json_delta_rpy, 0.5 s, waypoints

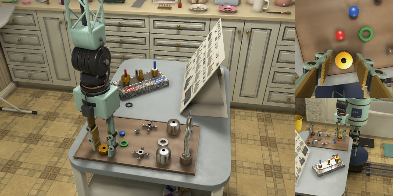R 578 -119 35, 0 0 -100, -26 -96 0, 52. Base. Camera -140 -466 765, 80 21 -56, 23 -97 -3

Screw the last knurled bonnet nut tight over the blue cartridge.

{"arm": {"position": {"x": -0.1, "y": 0.0, "z": 0.3}, "rotation": {"roll": 0.0, "pitch": -0.1, "yaw": 0.0}, "grip": 0.01}}
